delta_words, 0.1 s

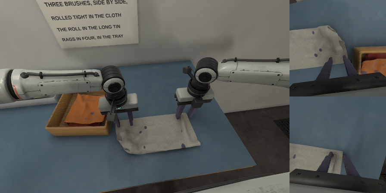R 178 505 314, -3 100 2, 99 3 14, 46. L -87 505 274, 2 100 2, -99 2 -14, 44. Base. Head -10 50. Camera 520, 0 76 64, 100 0 0

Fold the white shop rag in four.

R up 8 away 1 tipaway 0 close 1 L left 1 up 8 tipaway 0 open 1 B500500500 E499500
